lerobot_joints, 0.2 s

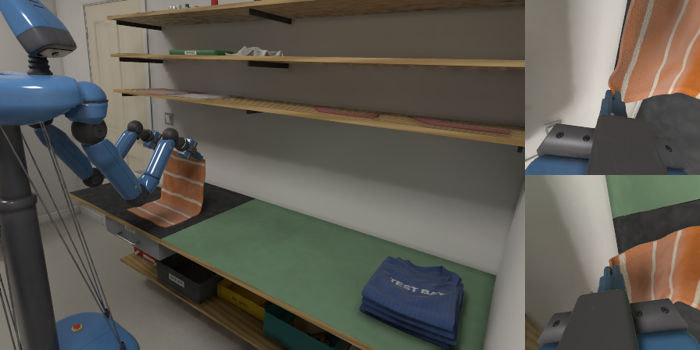R joints -11 25 116 -9 -89 97, 665 -140 310, 80 0 -60, -60 0 -80, 3. L joints -10 25 116 -8 -89 -84, 665 141 310, 80 0 -60, -60 1 -80, 3. Torso joints 667. Base. Camera -506 -1417 758, 77 57 -30, 61 -80 4
{"right_j1.pos": -10.7, "right_j2.pos": 25.3, "right_j3.pos": 116.4, "right_j4.pos": -8.8, "right_j5.pos": -89.3, "right_j6.pos": 96.7, "right_grip.pos": 3, "left_j1.pos": -10.4, "left_j2.pos": 25.3, "left_j3.pos": 116.4, "left_j4.pos": -8.4, "left_j5.pos": -89.4, "left_j6.pos": -83.9, "left_grip.pos": 3, "t1.pos": 667.1, "forward.pos": 0.0, "left.pos": 0.0, "turn_left.pos": 0.0}

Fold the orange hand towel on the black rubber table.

{"right_j1.pos": -11.0, "right_j2.pos": 23.5, "right_j3.pos": 119.7, "right_j4.pos": -9.0, "right_j5.pos": -91.1, "right_j6.pos": 96.7, "right_grip.pos": 0, "left_j1.pos": -10.8, "left_j2.pos": 23.5, "left_j3.pos": 119.8, "left_j4.pos": -8.7, "left_j5.pos": -91.2, "left_j6.pos": -83.9, "left_grip.pos": 2, "t1.pos": 667.1, "forward.pos": 14.1, "left.pos": 0.2, "turn_left.pos": 0.1}
